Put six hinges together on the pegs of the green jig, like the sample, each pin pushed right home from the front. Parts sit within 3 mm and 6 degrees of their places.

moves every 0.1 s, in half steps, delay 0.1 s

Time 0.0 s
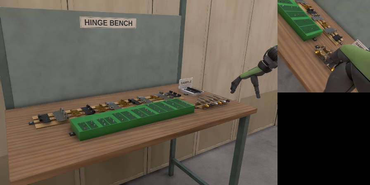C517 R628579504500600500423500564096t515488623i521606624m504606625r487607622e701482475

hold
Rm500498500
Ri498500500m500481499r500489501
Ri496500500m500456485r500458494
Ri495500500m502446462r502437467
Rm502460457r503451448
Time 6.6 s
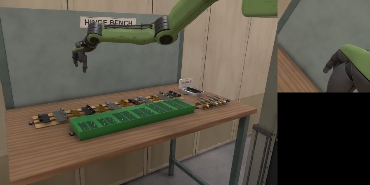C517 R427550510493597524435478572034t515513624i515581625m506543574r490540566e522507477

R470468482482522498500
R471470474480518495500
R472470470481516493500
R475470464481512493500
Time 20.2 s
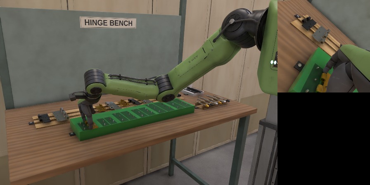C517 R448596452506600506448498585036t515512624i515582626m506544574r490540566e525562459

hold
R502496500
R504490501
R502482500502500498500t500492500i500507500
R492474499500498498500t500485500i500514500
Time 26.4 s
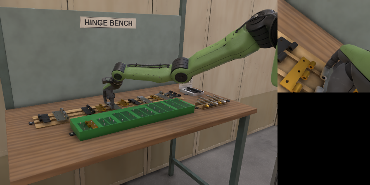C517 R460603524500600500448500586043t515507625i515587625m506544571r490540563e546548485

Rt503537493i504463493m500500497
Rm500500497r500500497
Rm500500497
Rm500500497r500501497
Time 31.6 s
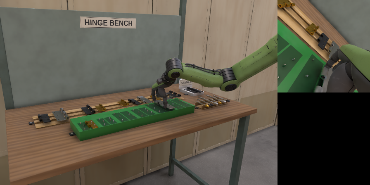C517 R526594506513599509448499585044t516507624i516587626m506545562r490544556e604561499

hold
hold
R502500500
R502502500
R502504498
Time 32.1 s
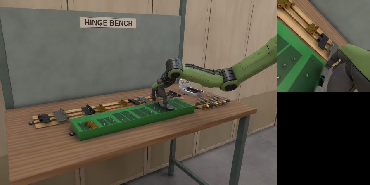C517 R526594506513599510448499585044t516507624i516587626m506545562r490544556e604561499

R500506498
R500506500
R500506500500502500500
R500508500
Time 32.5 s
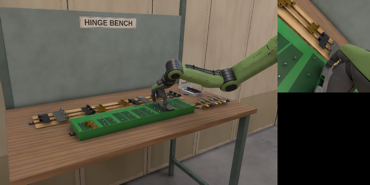C517 R526595506513599509448499585044t516507624i516587626m506545562r490544556e604562499

hold
R500502500500500500500
hold
hold
Rt500519499i501481499
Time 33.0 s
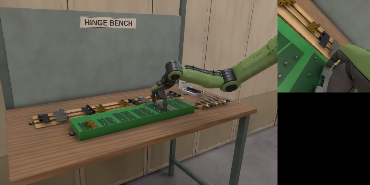C517 R526596506513599508448500586044t516507624i516587626m506545562r490544556e604562499

Rt501500500i500499500
Rt500499500i500501500
Rt500498500i500502500
R502500500t500497500i500503500
Rt500492500i500507500m500499503r500499502
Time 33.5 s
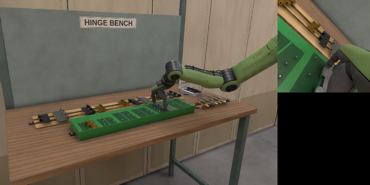C517 R526596506513599508448500586048t515504624i515590625m506545562r490544556e604562499

Rt500491500i500508500m500499507r500499505
Ri500504500m500499508r500499505
Rt500499500m500500506r500499505
Rt500502500i500498500m500500505r500499504
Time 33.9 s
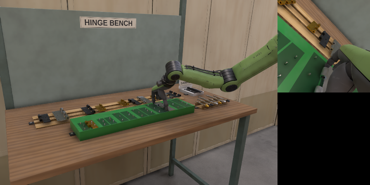C517 R526596506513599509448500585060t515495624i515597625m506543570r490542561e604562499

Ri500499500r500498504
hold
Rr500499502
hold
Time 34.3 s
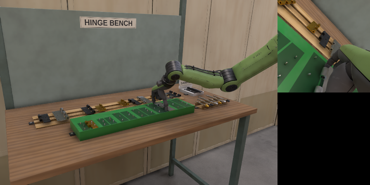C517 R526596506513599509448500585057t515497624i515596625m506543574r490540566e604562499

hold
R502490498
R502480498502500498500
R496474499
R486474500500498500500
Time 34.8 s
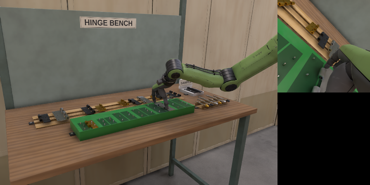C517 R526593506514599509448499585057t515497624i515596625m506543574r490540566e603561499

R469480502498494502500
R453484508497492504500
R442488512495492505500
R436490514495490505500
